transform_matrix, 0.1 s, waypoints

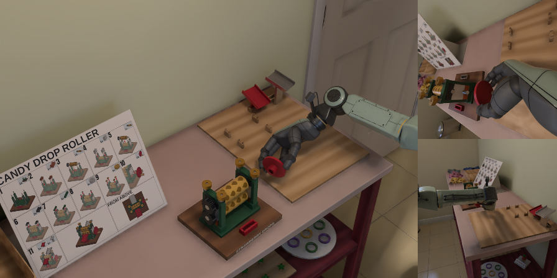R 564 188 85, -28 90 -34, 84 6 -54, 67, tips 19 14 149, 31 101 150, 7 100 150, -13 52 68. Base. Camera -197 1321 1358, 51 -56 -66, -74 -67 0
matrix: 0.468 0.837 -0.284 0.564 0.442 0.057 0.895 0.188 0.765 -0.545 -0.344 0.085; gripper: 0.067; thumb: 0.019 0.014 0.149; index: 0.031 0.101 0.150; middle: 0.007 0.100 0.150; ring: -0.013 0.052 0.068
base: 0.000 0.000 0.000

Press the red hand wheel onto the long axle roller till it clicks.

matrix: 0.545 0.826 -0.146 0.562 0.291 -0.023 0.956 0.203 0.786 -0.563 -0.253 0.085; gripper: 0.053; thumb: 0.023 0.056 0.139; index: 0.029 0.078 0.147; middle: 0.007 0.077 0.145; ring: -0.013 0.051 0.068
base: 0.000 0.000 0.001
